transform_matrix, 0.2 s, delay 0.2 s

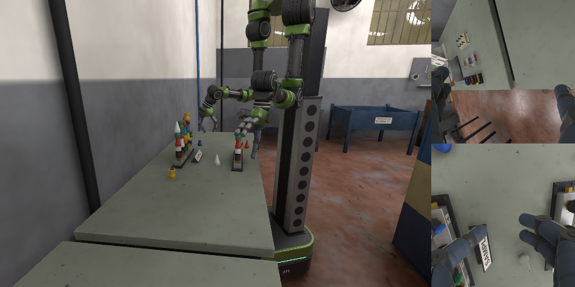R 420 -112 146, -14 5 -99, -94 32 15, 39, tips 0 -29 146, 12 28 146, -12 28 146. L 405 523 242, 52 49 -70, -51 -47 -72, 126, tips 0 75 145, 12 -74 147, -12 -74 147. Base. Camera 661 1187 462, -20 -93 -29, -98 21 0
right matrix: -0.324 -0.936 -0.138 0.420 -0.946 0.320 0.052 -0.112 -0.005 0.147 -0.989 0.146; gripper: 0.039; thumb: 0.000 -0.029 0.146; index: 0.012 0.028 0.146; middle: -0.012 0.028 0.146
left matrix: 0.680 -0.515 0.522 0.405 -0.733 -0.473 0.489 0.523 -0.005 -0.715 -0.699 0.242; gripper: 0.126; thumb: 0.000 0.075 0.145; index: 0.012 -0.074 0.147; middle: -0.012 -0.074 0.147
base: 0.000 0.000 0.000

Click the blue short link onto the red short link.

right matrix: -0.315 -0.941 -0.126 0.453 -0.949 0.311 0.046 -0.231 -0.004 0.134 -0.991 0.099; gripper: 0.040; thumb: 0.000 -0.029 0.145
left matrix: 0.680 -0.515 0.522 0.405 -0.733 -0.472 0.489 0.523 -0.005 -0.716 -0.698 0.242
